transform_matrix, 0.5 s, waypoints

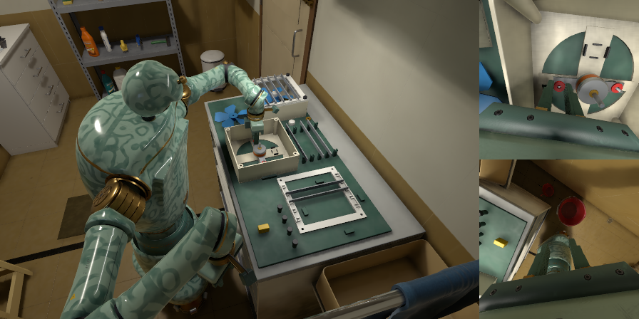R 391 -339 995, 0 0 -100, -41 -91 0, 38. L 405 273 874, 0 0 -100, 26 -97 0, 21. Base. Camera 488 -575 1659, -12 67 -73, 99 14 -4
right matrix: 0.914 -0.406 0.004 0.391 -0.406 -0.914 -0.004 -0.339 0.005 0.002 -1.000 0.995; gripper: 0.038
left matrix: 0.966 0.257 -0.004 0.405 0.257 -0.966 -0.002 0.273 -0.004 0.001 -1.000 0.874; gripper: 0.021
base: 0.000 0.000 0.000

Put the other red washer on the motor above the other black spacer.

left matrix: 0.964 0.266 -0.002 0.405 0.266 -0.964 0.003 0.273 -0.001 -0.004 -1.000 0.862; gripper: 0.017
